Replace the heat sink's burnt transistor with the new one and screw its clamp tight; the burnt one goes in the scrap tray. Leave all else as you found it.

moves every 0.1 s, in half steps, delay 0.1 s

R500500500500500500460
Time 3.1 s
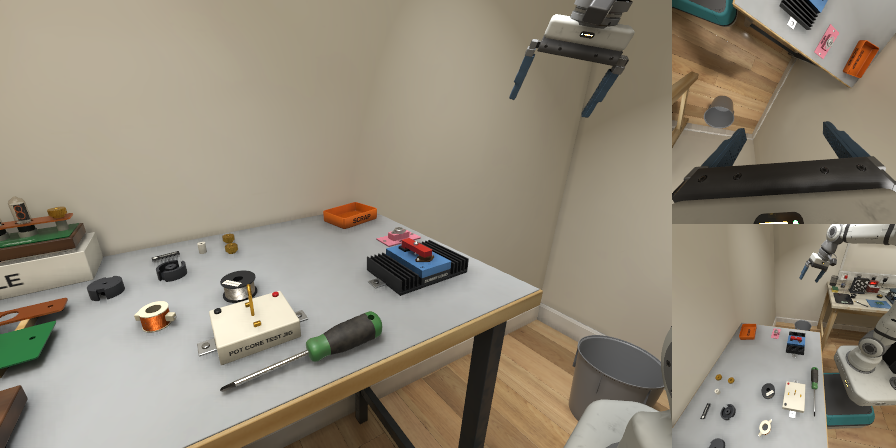C521 R593505401490592538414473544110e575450289

R489502495500498500460
R470508488498496501460
R443514479495492503460
R421522471493490502460
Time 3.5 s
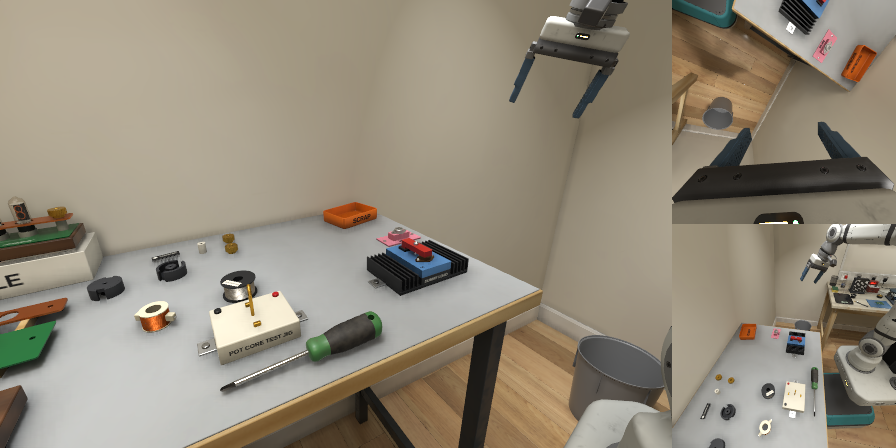C521 R587507399489592536414473542086e574450287

R404528465491488504460
R396530463488490505460
R396534463486496505460
R398538464486504507460
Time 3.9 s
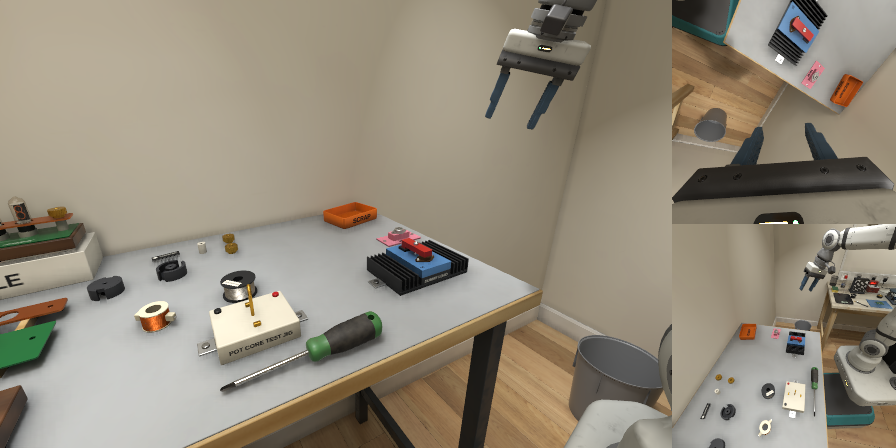C521 R570512393485594530412473539055e574450283

R400540462484514506466
R406542466482524506500
R413542470481530503500
R424540472481534503500
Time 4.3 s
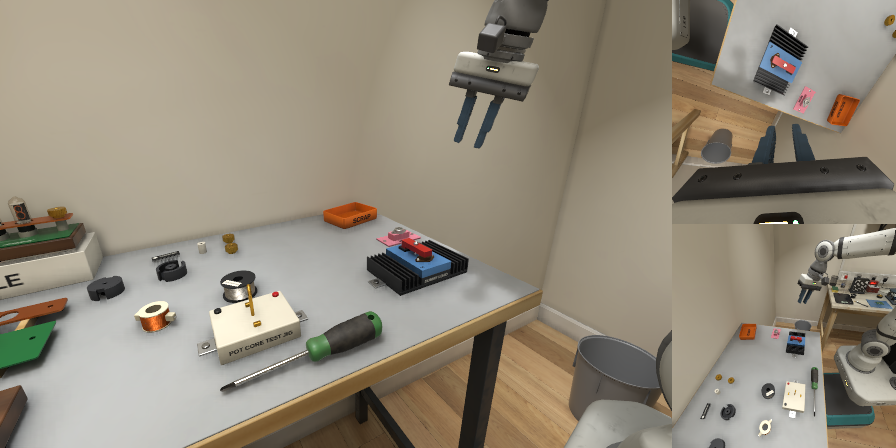C521 R548521386485597520419476554016e576450283

R436538477483536502500
R443540479485536500500
R447542480486536497500
R451546481486536497500
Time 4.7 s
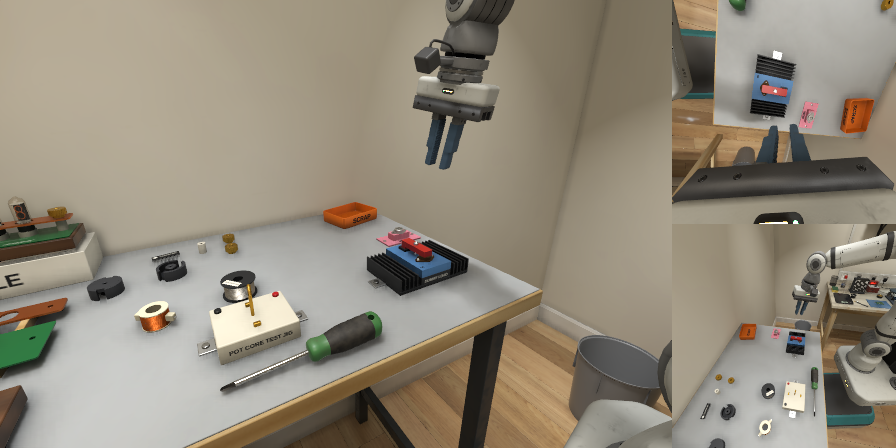C521 R536529381490599513435484574016e574450289

R454556484485534494500
R460568486484532492500
R469566490484524490500
R483554494486516490500
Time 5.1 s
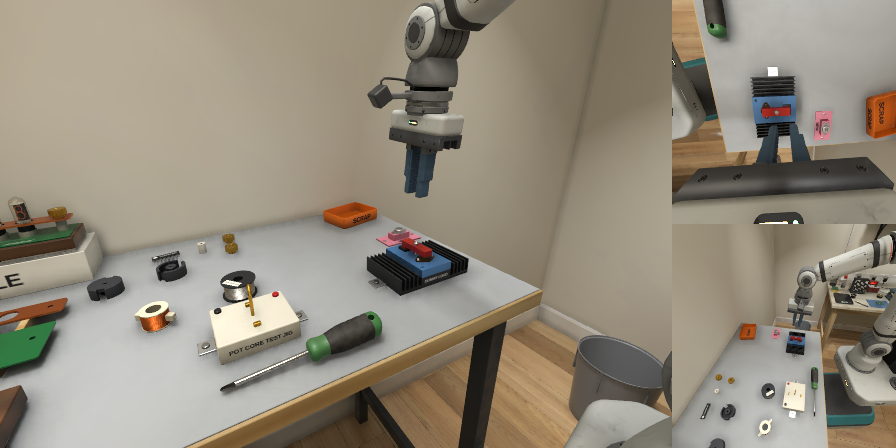C521 R528542378498600504452495588016e569451298

R492536498491538496500
R498518500496578499500
R500506500498608501500
R500502498500620502500
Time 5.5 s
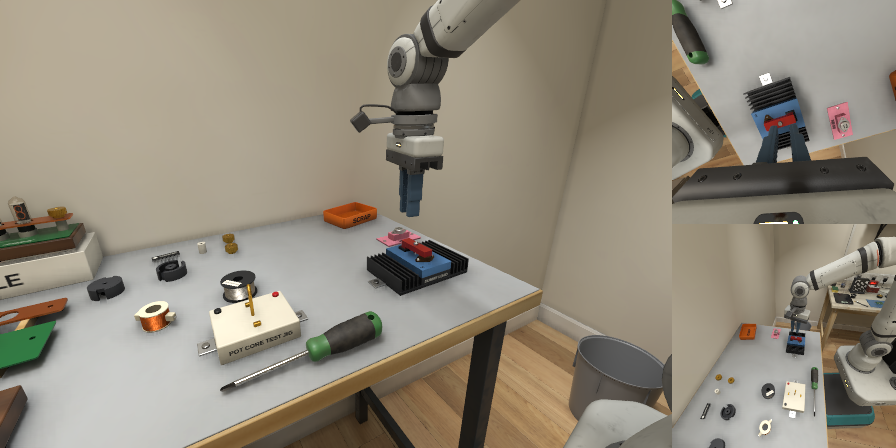C521 R527547378500600500486500599016e567451302

R500504500500622500500
R500504500500622500500
R500504500498620500500
R502504500498620501500
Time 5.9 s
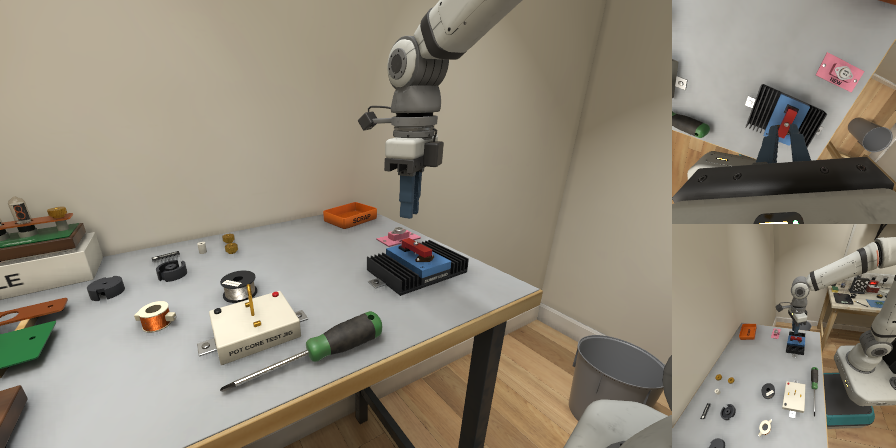C521 R527548378500600500571500570016e567451302

R500504500500622500500
R500504500500622500500
R500504500500622500500
R500504500500622502500
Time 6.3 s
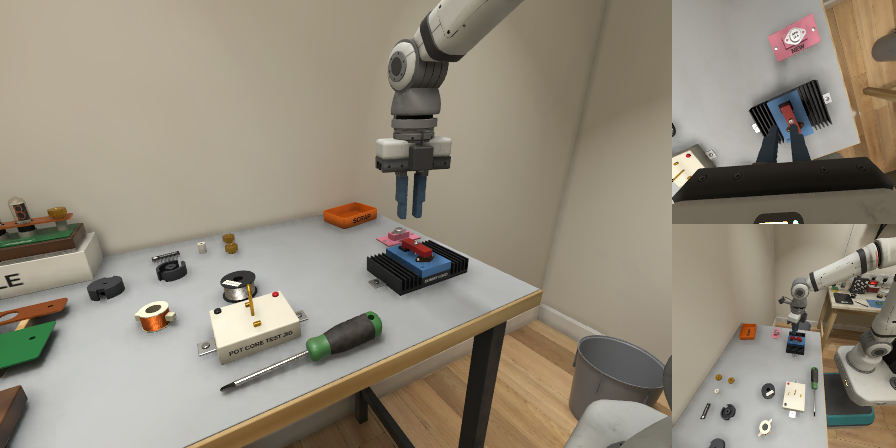C521 R527548378500600500600500494016e567451303

R500504500500620500500
R500504500500620500500
R500502500500592500500
R500500500500548502500
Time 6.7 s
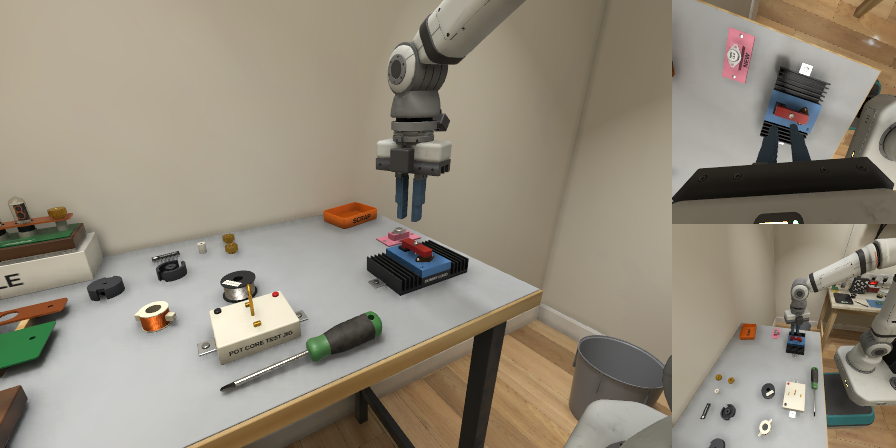C521 R527549378500600500567500426016e567452303

hold
hold
R504512499
R511524497
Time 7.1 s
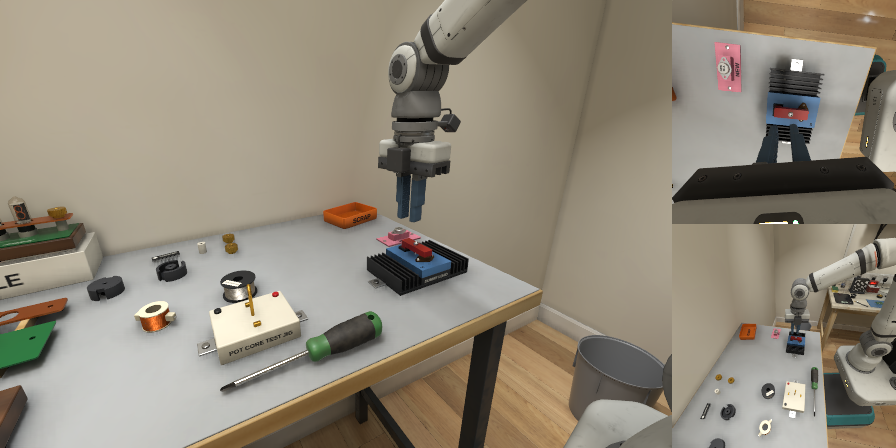C521 R527550378500600500563500422016e567452303

R516534496
R514534495
R511532497
R509528496
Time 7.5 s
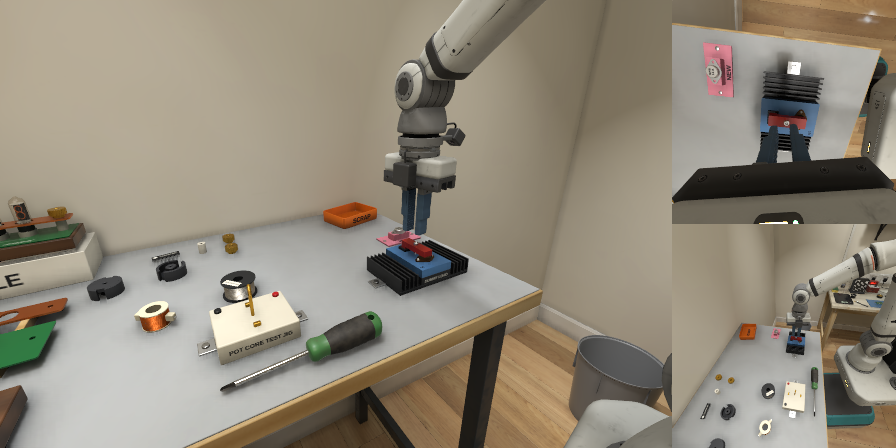C521 R530556377500600500563500422016e566452304

R506524500
R502518499
R500512500
hold
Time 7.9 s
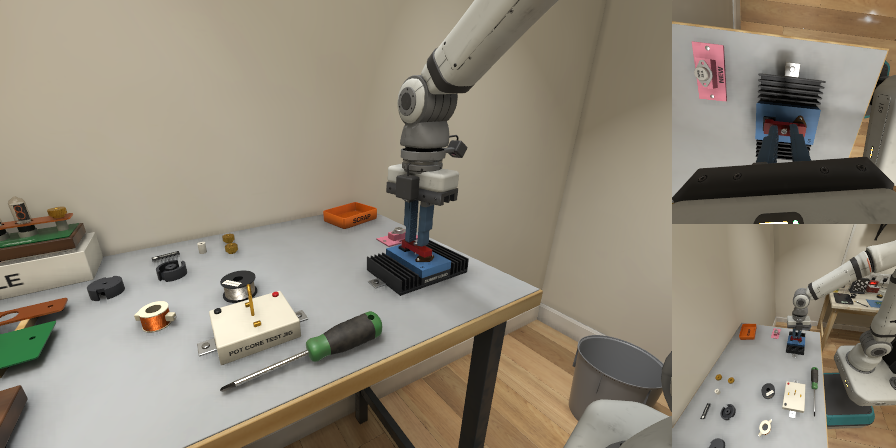C521 R531560377500600500563500422016e566452306

hold
R500498500500500500484
hold
hold
hold
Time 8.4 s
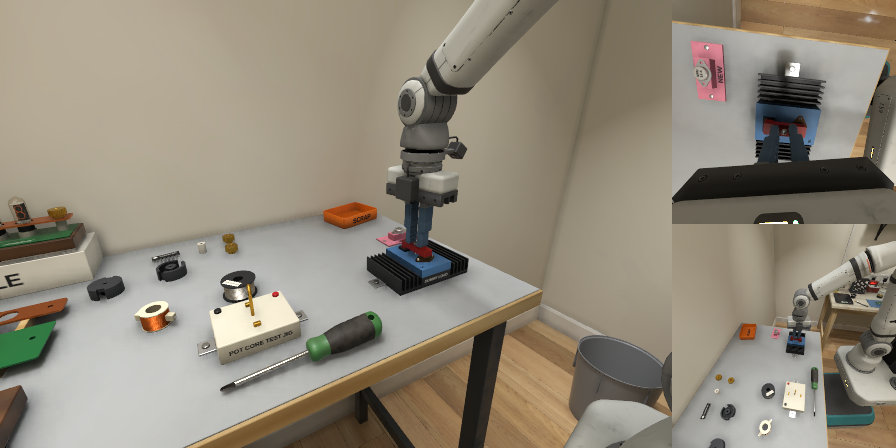C521 R531560377500600500563500422009e566452306

hold
hold
R500500500500494498500
R500500500500458498500
R500500500500416500500
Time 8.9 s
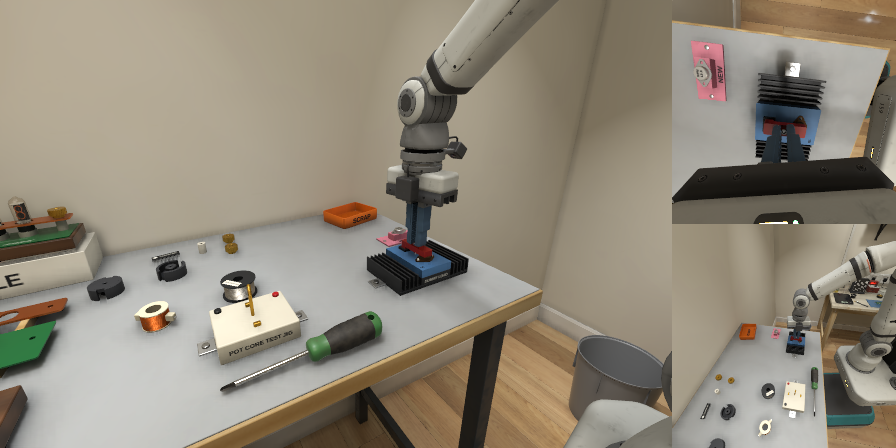C521 R531560377500600500565500424007e566452306

R500500500500392500500
R500500500500388500500
R502500500500388500500
R502500500500388500500
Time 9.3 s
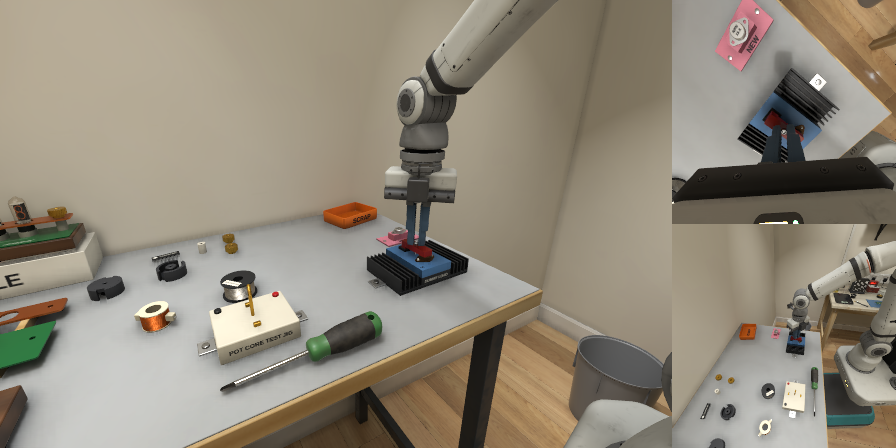C521 R530560377500600500599500487007e566452306

R502500500500388498500
R502500500502386499500
R502500500502386499500
R502500500500388498500
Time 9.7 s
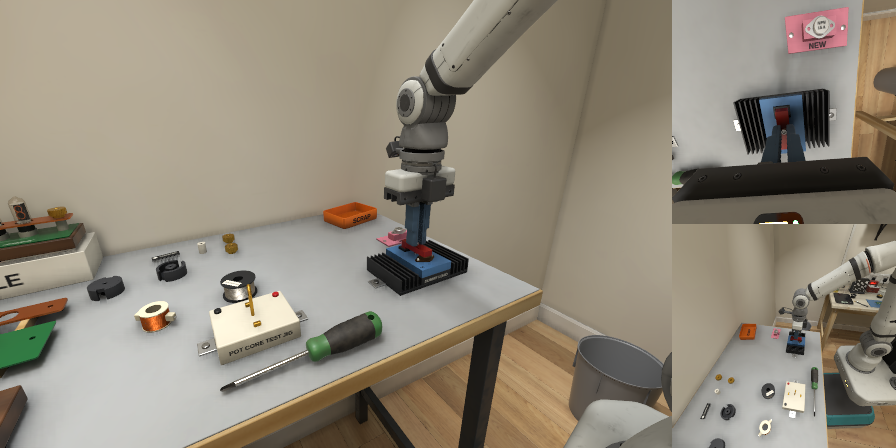C521 R530560377500600500580500560007e566452306

R502500500500388498500
R502500500500386498500
R502500500502386500500
R504500501502388500500
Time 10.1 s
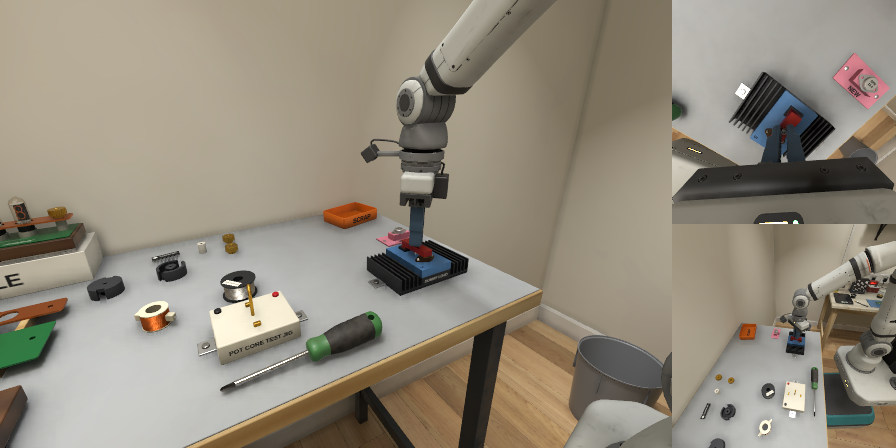C521 R530560377500600500515500599007e565452306

R504500501502388500500
R504500501500388498500
R504500501502386499500
R504500501502386499500
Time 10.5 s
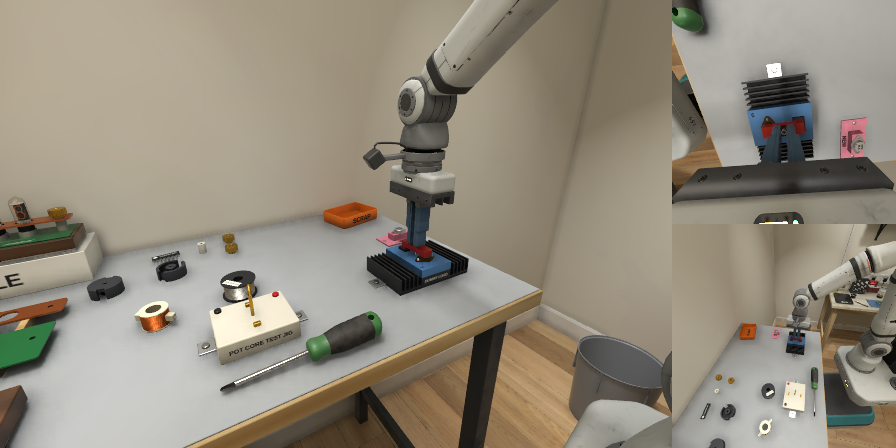C521 R530560377499600499442500581007e566452306

R504500501502386499500
R501500502500388498500
R501500502500388498500
R501500502502394499510
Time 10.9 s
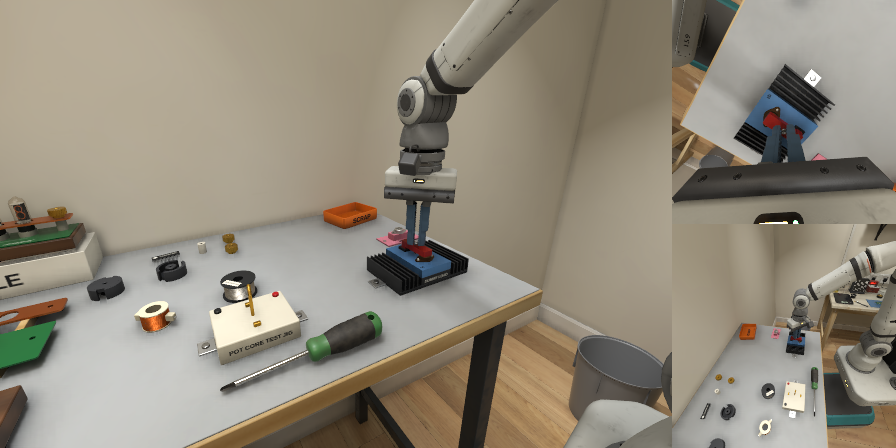C521 R530560377500600499401500517007e565452306

R501500502502430500508
R501500502502470500500
hold
hold
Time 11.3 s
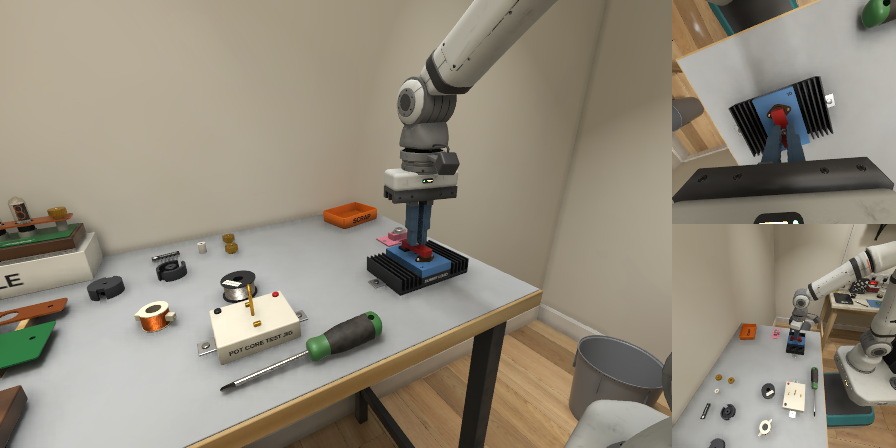C521 R531560377500600500403500475007e566452306

hold
hold
hold
R500500500500508500500
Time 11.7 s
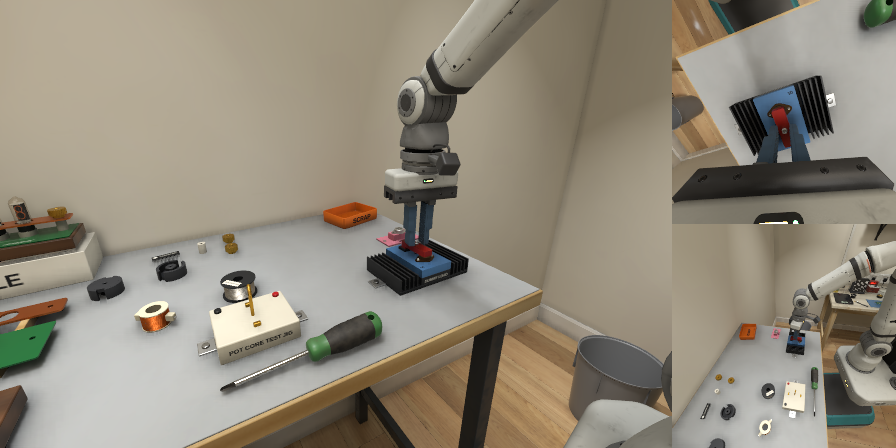C521 R531560377500600500403500476015e566452306

R500500500500546500500
R500500500498590500500
R500500500498616500500
R500500500500622500500
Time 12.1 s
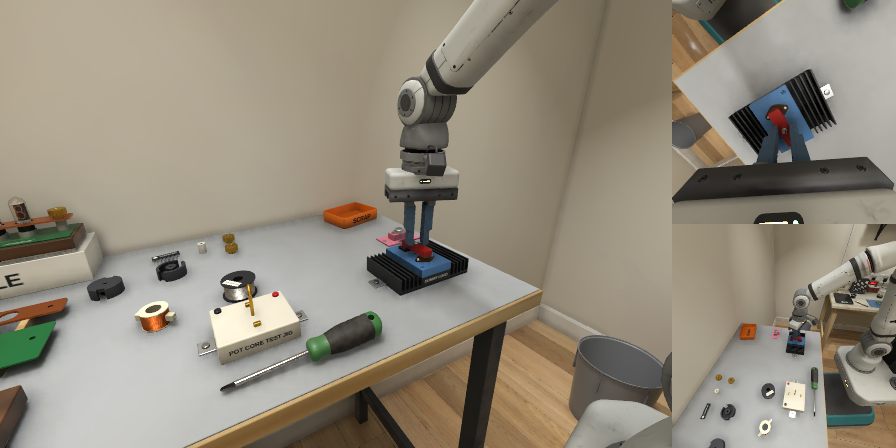C521 R531560377500600500400500505015e566452306

R500500498500622500500
R500498498500620500500
R500500500500620500500
R500500500500622500500
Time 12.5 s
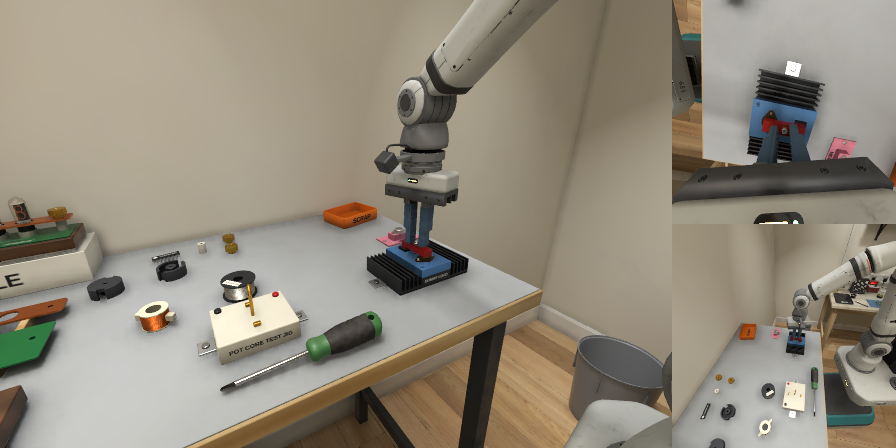C521 R531560377500600500445500583015e566452306

R500500500500622502500
R500500500500622502500
R500500500500620500500
R500500500498620500500
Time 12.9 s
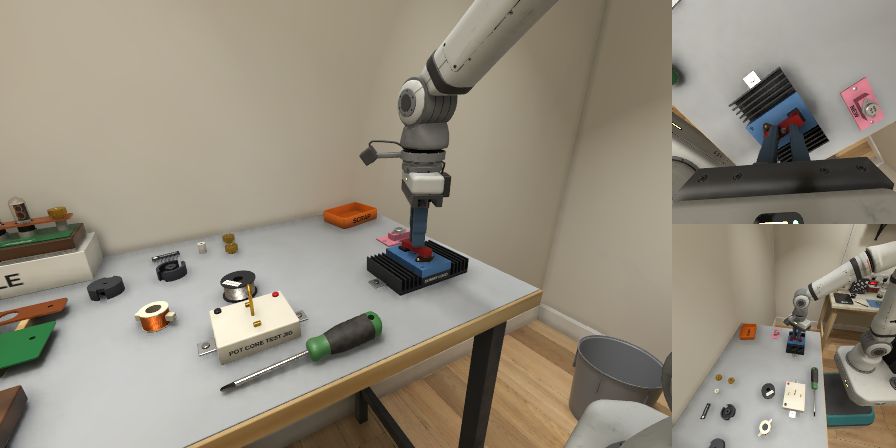C521 R531560377500600500526500597015e566452306

R500498500498622500500
R500498500500622500500
R500500500500622500500
R500500500500622502500
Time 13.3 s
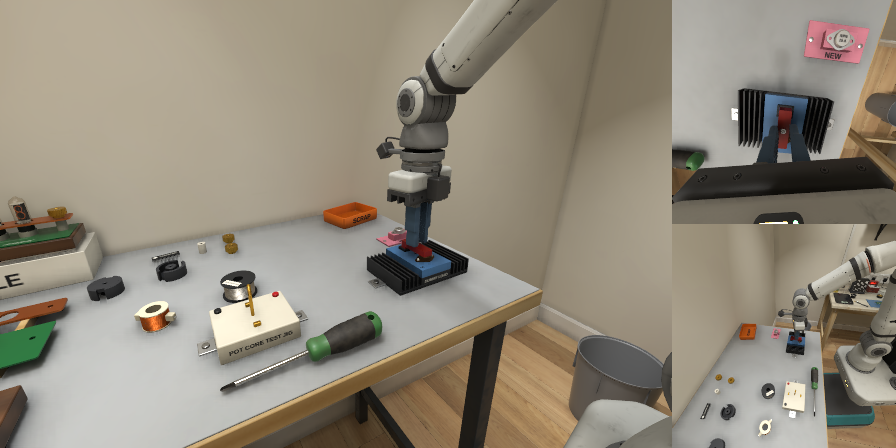C521 R531560377500600500589499546015e566452306

R500500500500622502500
R500500500500620500500
R500500500500620500500
R500500500500622500500
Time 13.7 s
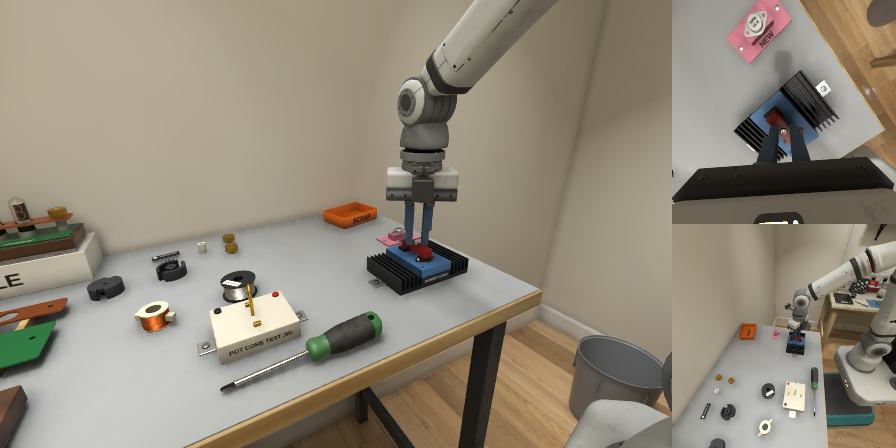C521 R531560377500600500597500475015e566452306

R500500500500622502500
R500500500500622502500
R500500500500620502500
R500500500498620500500
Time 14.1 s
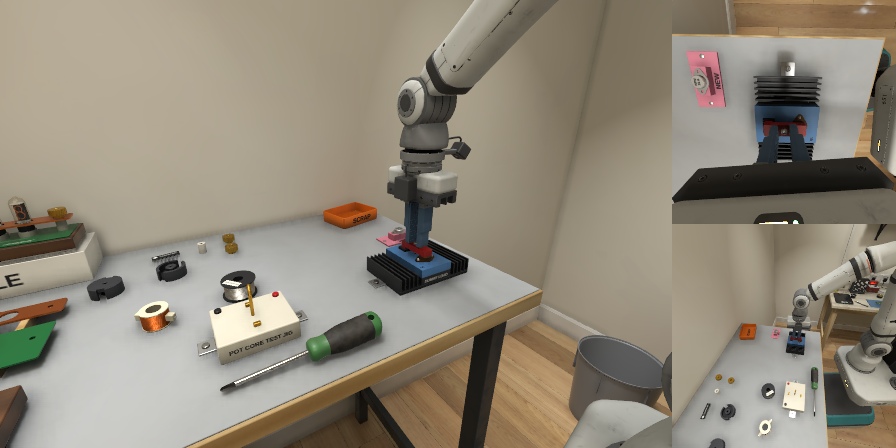C521 R531560377500600500537500407015e566452306

R500498500498622500500
R500500500500614500500
R500500500500574500500
R500500498500532500500
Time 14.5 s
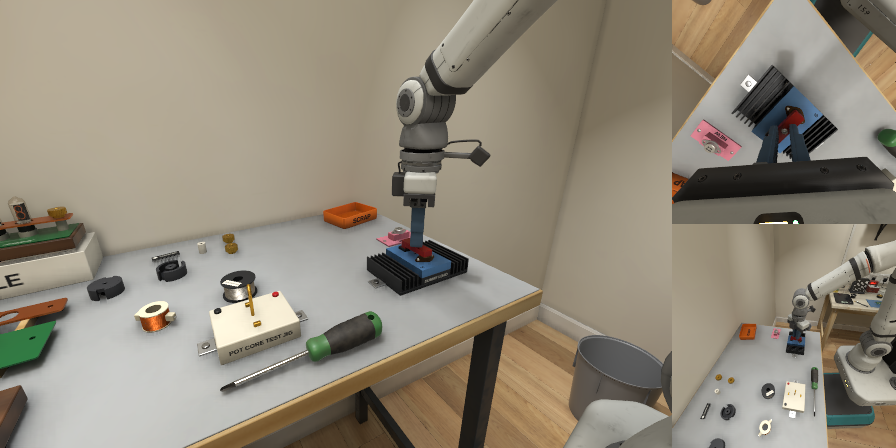C521 R531560377500600500467500406015e566452306

hold
hold
hold
R500500502500546500500
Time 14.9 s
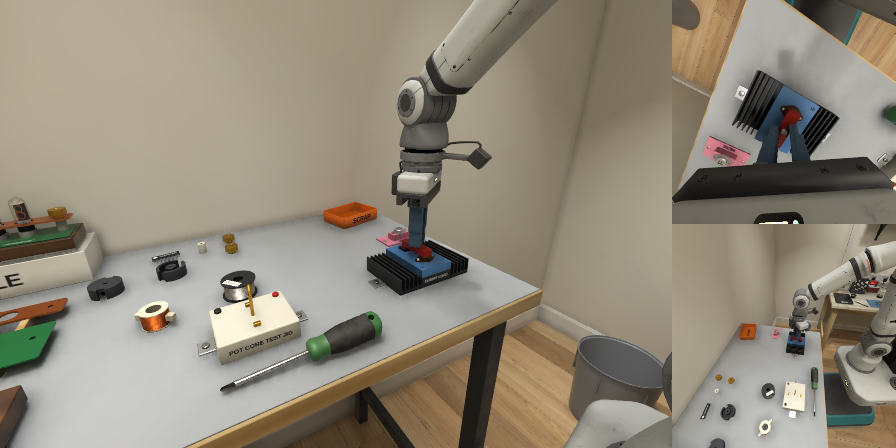C521 R531560377500600500454500411015e566452306

R500500500500584500500
R500500500500572500500
R500500500500530500500
R500498500500506500500
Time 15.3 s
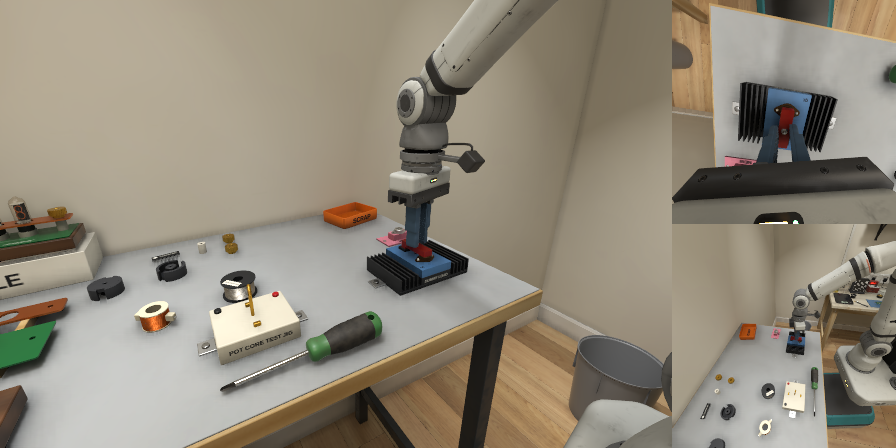C521 R531560377500600500422500437015e566452306

hold
hold
R500500500500500500485
hold
hold
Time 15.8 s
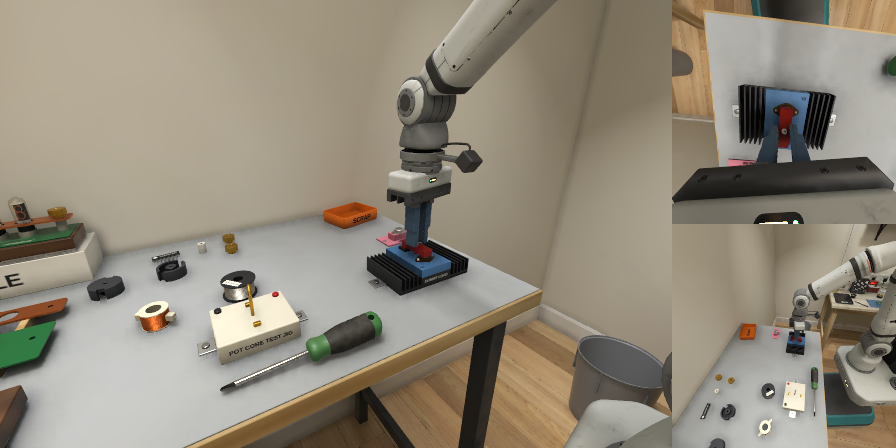C521 R531560377500600500422500438015e566452306

hold
hold
hold
R502500500500474500500
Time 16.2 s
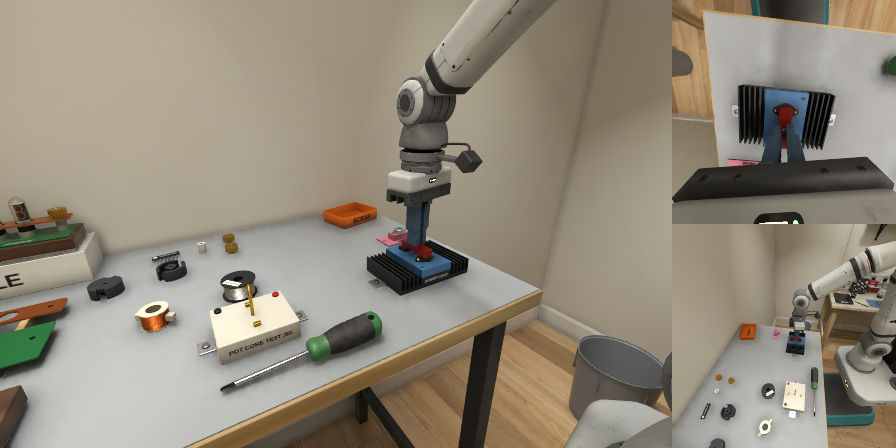C521 R530560377500600500422500438007e566452306

R502500500500430500500
R502500500500394500500
R502500500500380500500
R502500500500378500500
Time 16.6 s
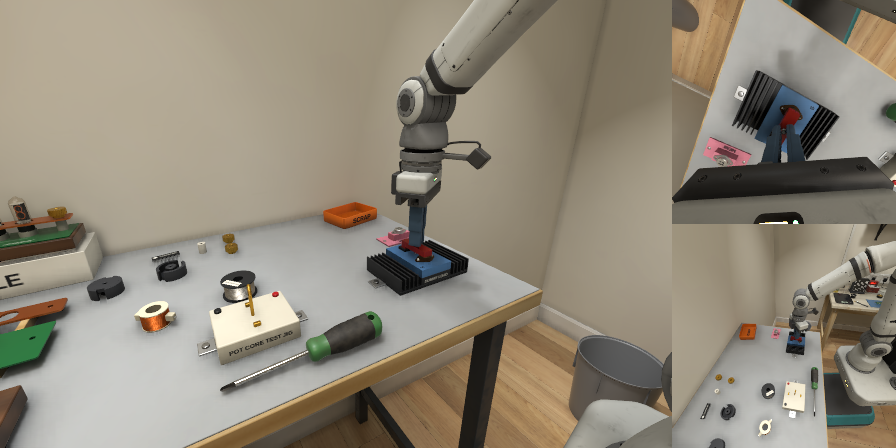C521 R531560377500600500471500404007e566452306

R502500500502378500500
R502500500502378500500
R502500500500378498500
R502500500500378498500
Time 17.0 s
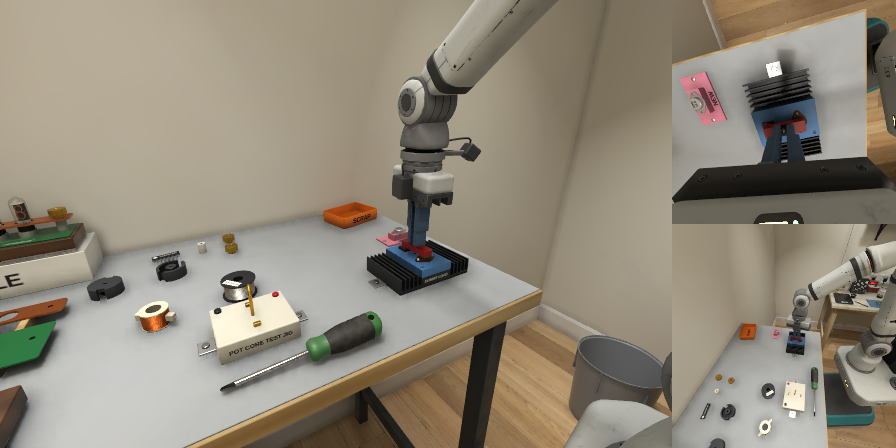C521 R530560377500600500551500414007e566452306

R502500500500378498500
R502500500500378500500
R502500500500378500500
R502500500502378500500
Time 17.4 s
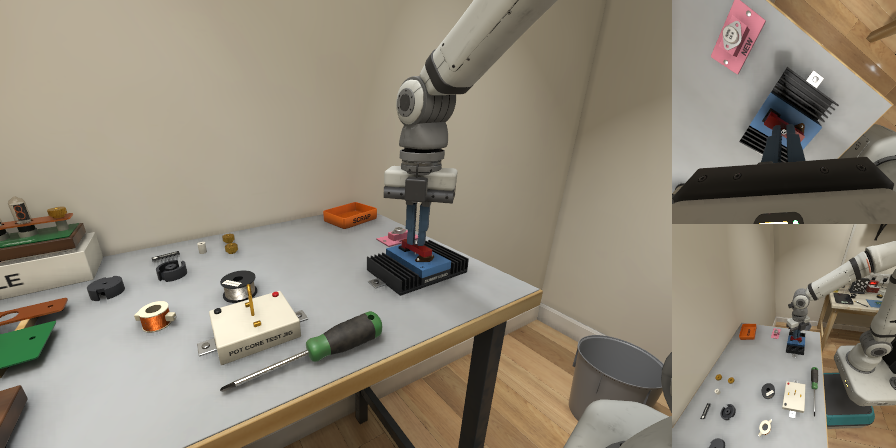C521 R530560377500600500596500471007e566452306

R502500500502378500500
R502500500502378499500
R502500500500378498500
R502500500500378498500
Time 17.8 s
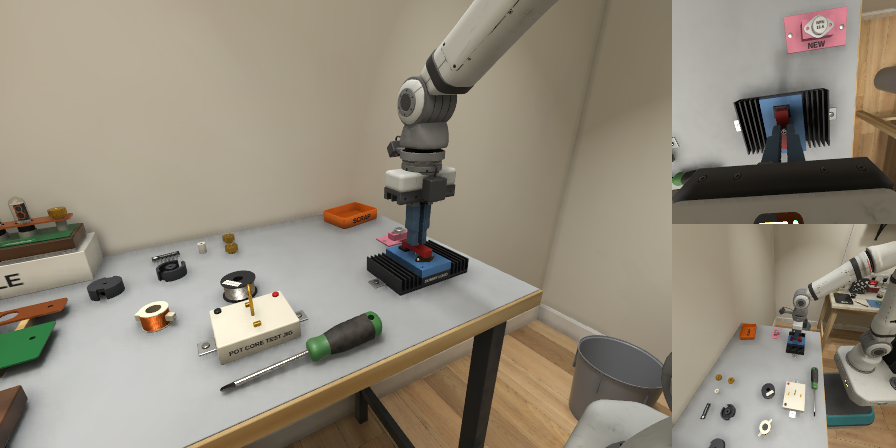C521 R530560377500600500586500551007e566452306

R502500500500378498500
R502500500500378500500
R502500500500378500500
R502500500500378498500
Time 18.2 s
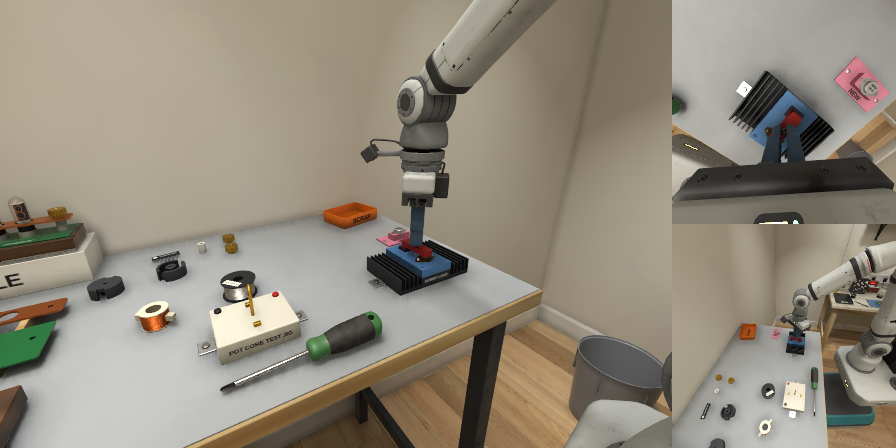C521 R530560377499600500509501600007e566452306

R502500500502378499500
R502500500502378500500
R502500500500378500500
R502500500500378498500
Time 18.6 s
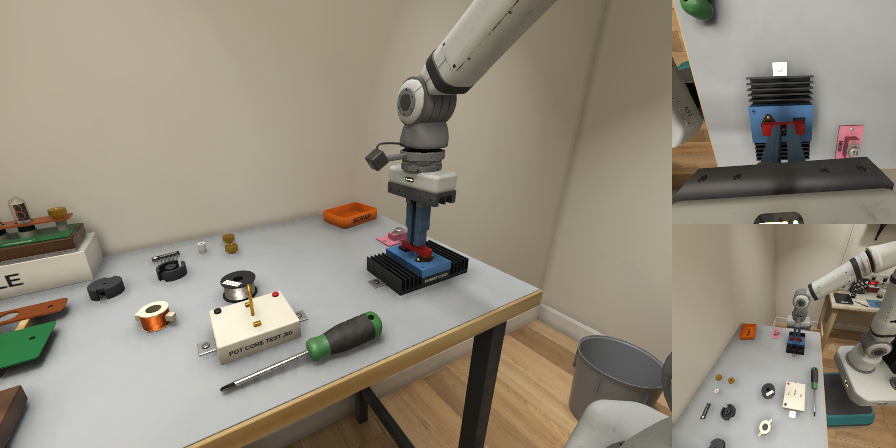C521 R530560377500600500432500573008e566452306

R502500500502378499500
R502500500502380500500
R500500500500380500500
R500500500500404500510
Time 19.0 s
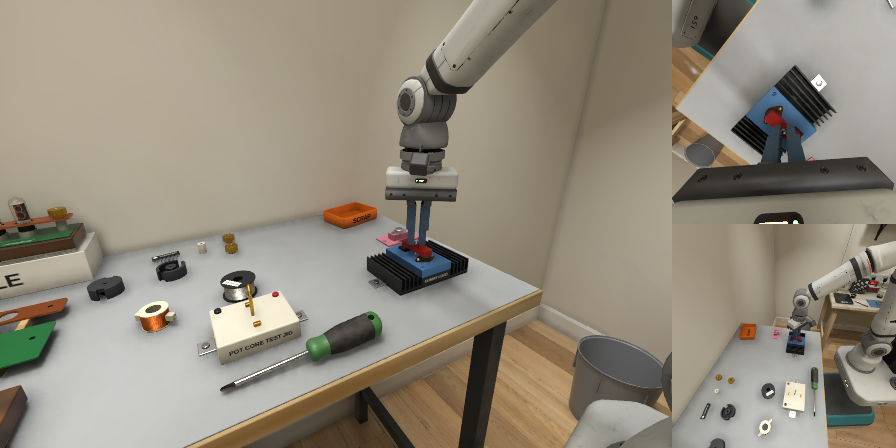C521 R530560377500600500400500499008e566452306

R500500500500446500507
hold
hold
R500500500500526500500
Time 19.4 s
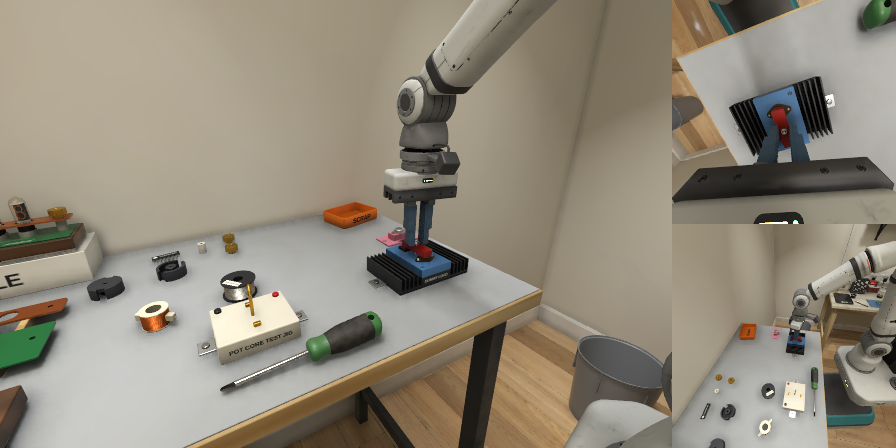C521 R530560377500600500403500475015e566452306

R500500500500570500500
R500500500500606500500
R500498500500620500500
R500498500500622500500
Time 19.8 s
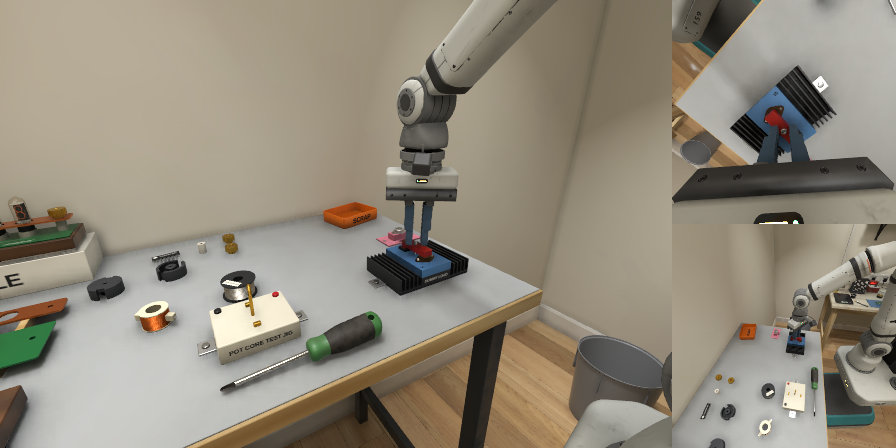C521 R530560377500600500407500535015e566452306

R500500500500622500500
R500500500500622500500
R500500500498620500500
R500500500498620500500
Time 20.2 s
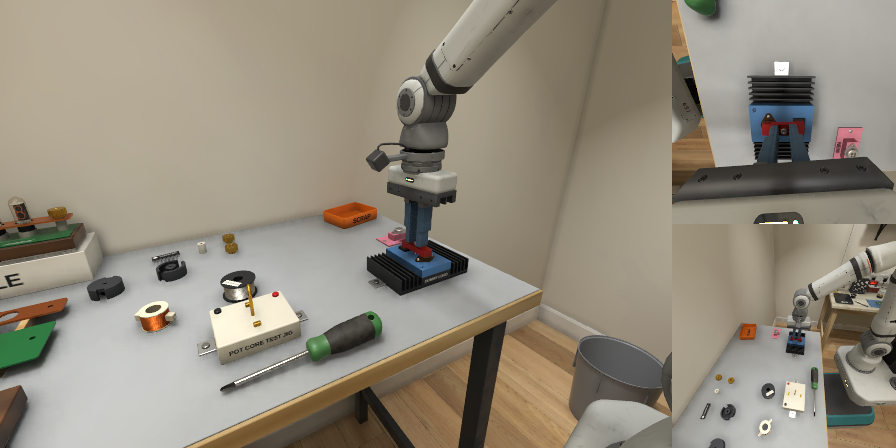C521 R530560377500600500464500593015e566452306

R500500500500622500500
R500500500500622500500
R500500500500622502500
R500500500500620502500
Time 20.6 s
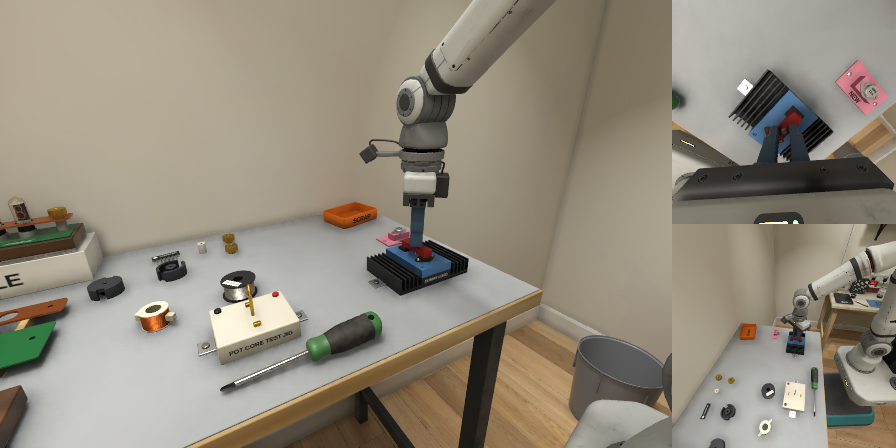C521 R530560377500600500545500589015e566452306

R500500500500620500500
R500498500500622500500
R500500500498622500500
R502500500500622502500
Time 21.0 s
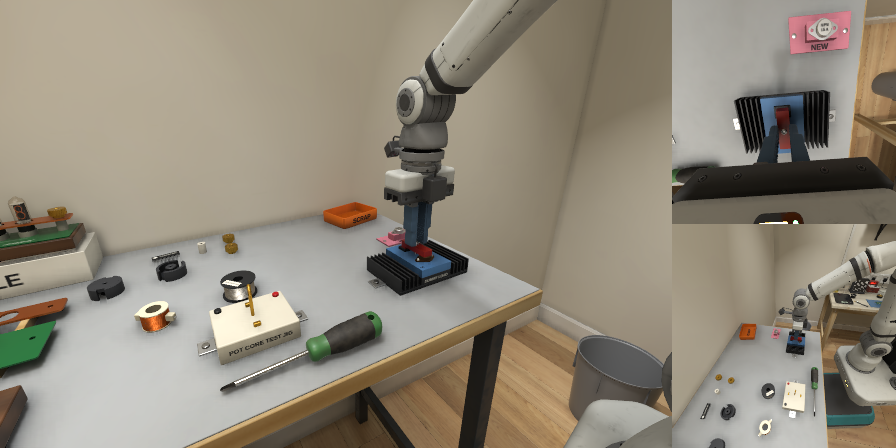C521 R530560377500600500593500536015e566452306

R500500500500622500500
R500500500500622500500
R500500500500620500500
R500500500500620502500
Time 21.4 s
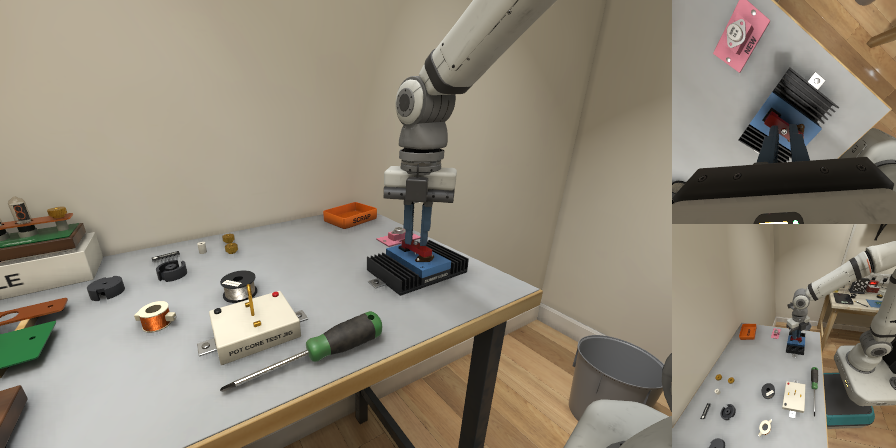C521 R530560377500600500584500446015e565452306

R500498498500622502500
R500500500500622502500
R500500500500622500500
R500500500498620500500
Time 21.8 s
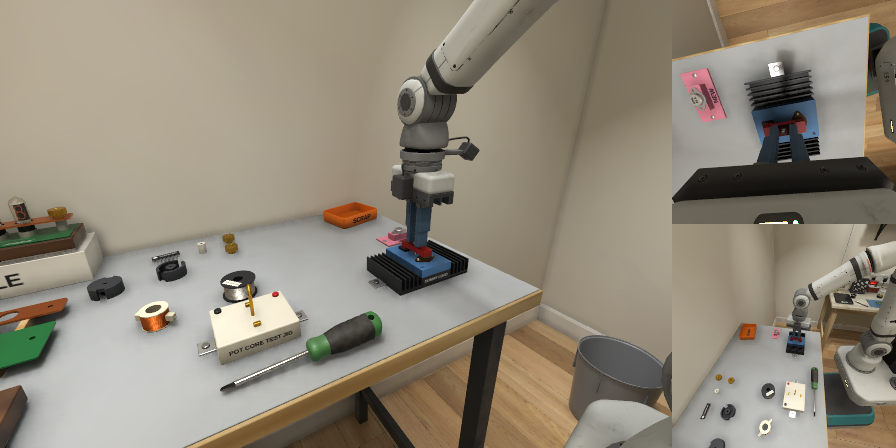C521 R531560377500600500516500401015e566452306

R500500500498620500500
R500500500500622500500
R500500500500622500500
R500498500500596500500
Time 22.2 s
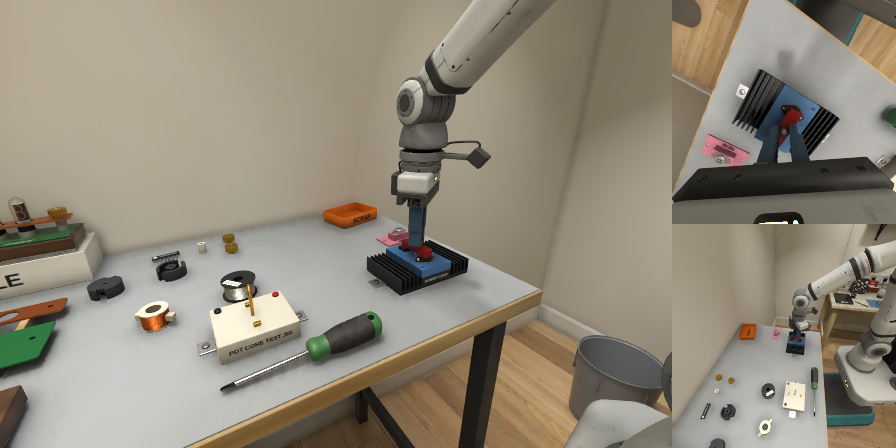C521 R530560377500600500438500422015e565452306

R500500500500552500500
R500500500
hold
hold
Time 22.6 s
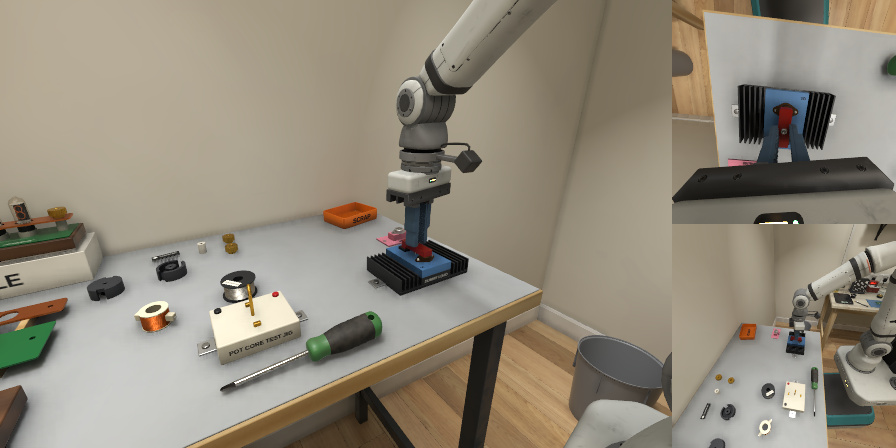C521 R531560377500600500422500438015e565452306

R500500500500500500485
hold
hold
hold
hold
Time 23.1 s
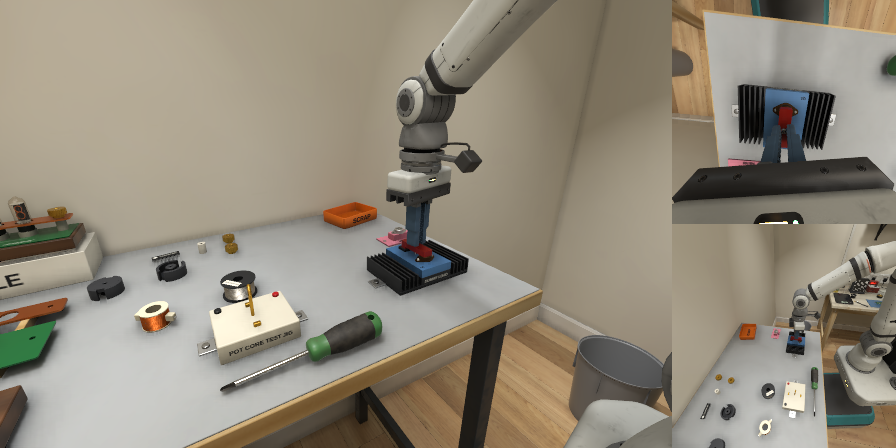C521 R530560377500600500422500438007e565452306

hold
R500500500500474500500
R500500500500430500500
R500500500500394500500
R500500500500382500500
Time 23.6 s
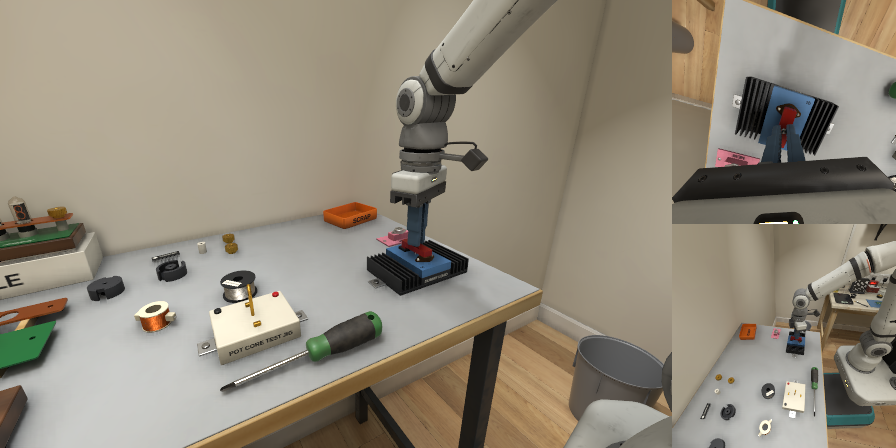C521 R530560377500600500452500412007e565452306

R500500500500380500500
R502500500500378500500
R502500500502378500500
R502500500502378500500
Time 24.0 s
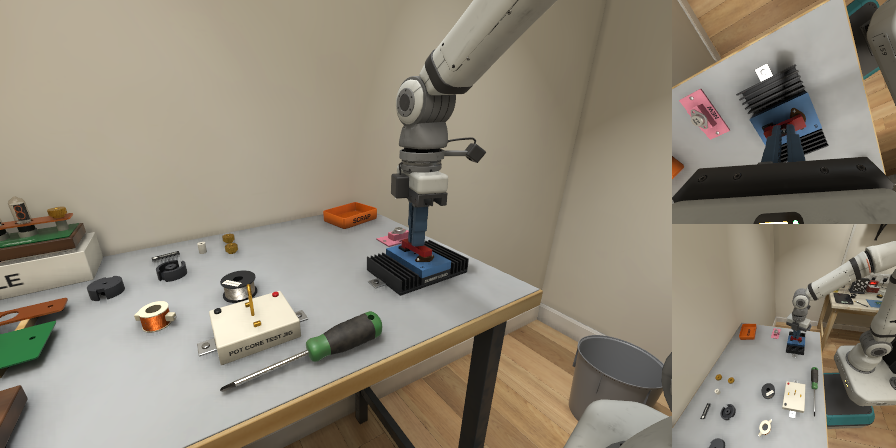C521 R530560377500600500523500403007e565452306

R502500500500380500500
R502500500500380498500
R500500500500378498500
R500500500502378499500
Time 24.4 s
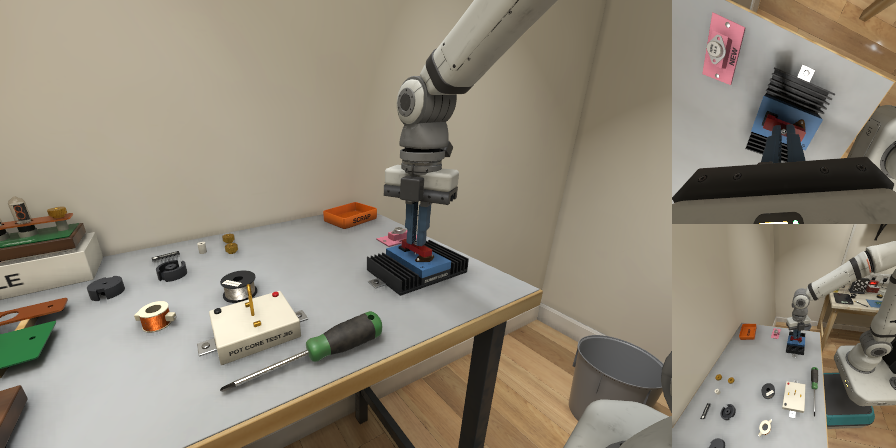C521 R530560377500600500592500461007e566452306

R500500500500378500500
R500500500500378500500
R500500500500378500500
R500500500502380500500
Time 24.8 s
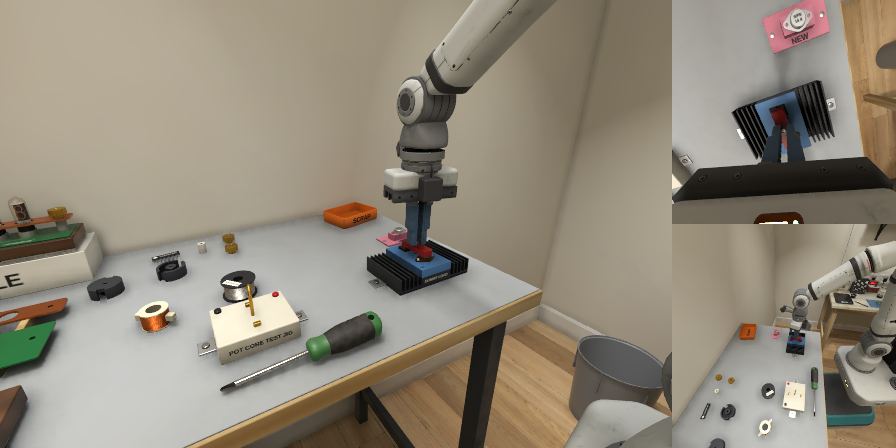C521 R530560377500600500590500543007e566452306

R500500500502380500500
R500500500500378500500
R500500500500378498500
R500500500500378498500
